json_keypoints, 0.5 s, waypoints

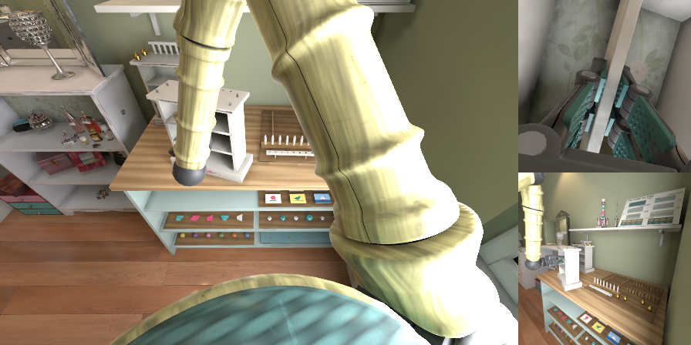R 769 -103 210, 94 -34 -1, 1 0 100, 9. Base. Camera 123 -34 615, 63 -29 -73, -42 -91 0
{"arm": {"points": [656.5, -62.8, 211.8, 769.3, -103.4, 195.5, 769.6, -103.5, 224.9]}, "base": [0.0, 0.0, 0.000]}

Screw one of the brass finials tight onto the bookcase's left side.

{"arm": {"points": [652.4, -59.1, 212.2, 765.0, -99.6, 188.8, 765.6, -99.8, 232.4]}}
